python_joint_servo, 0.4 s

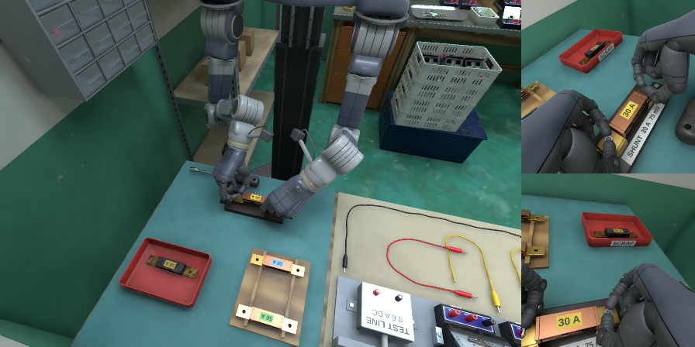R joints 14 15 -51 114 -18 -93 75, 462 -61 39, 21 30 -93, 82 -57 0, 0, tips 17 36 106, 18 56 108, 7 44 65, -10 40 57, -21 40 52. L joints -4 22 -2 99 34 -93 -11, 462 36 39, -22 -30 -93, -82 57 0, 0, tips 18 -35 106, 19 -56 108, 7 -44 64, -10 -42 57, -22 -41 52. Torso joints 521. Base. Camera 847 106 633, -62 -17 -77, -25 97 0
right.servo_j([0.252, 0.266, -0.895, 1.982, -0.316, -1.616, 1.316])
right.gripper.move(0.000)
right.move_thumb(0.017, 0.036, 0.106)
right.move_index(0.018, 0.056, 0.108)
right.move_middle(0.007, 0.044, 0.065)
right.move_ring(-0.010, 0.040, 0.057)
right.move_little(-0.021, 0.040, 0.052)
left.servo_j([-0.076, 0.383, -0.032, 1.730, 0.593, -1.622, -0.185])
left.gripper.move(0.000)
left.move_thumb(0.018, -0.035, 0.106)
left.move_index(0.019, -0.056, 0.108)
left.move_middle(0.007, -0.044, 0.064)
left.move_ring(-0.010, -0.042, 0.057)
left.move_little(-0.022, -0.041, 0.052)
torso.move(0.521)
base.move(0.000, 0.000, 0.000)

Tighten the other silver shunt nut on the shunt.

right.servo_j([0.465, 0.218, -0.870, 2.012, 0.040, -1.423, 0.785])
right.gripper.move(0.001)
right.move_thumb(0.017, 0.033, 0.106)
right.move_index(0.018, 0.058, 0.108)
right.move_middle(0.007, 0.044, 0.066)
right.move_ring(-0.009, 0.039, 0.058)
left.servo_j([-0.169, 0.244, -0.051, 1.905, 0.299, -1.467, 0.231])
left.gripper.move(0.002)
left.move_thumb(0.018, -0.032, 0.107)
left.move_index(0.019, -0.058, 0.108)
left.move_middle(0.007, -0.044, 0.065)
left.move_little(-0.022, -0.041, 0.053)
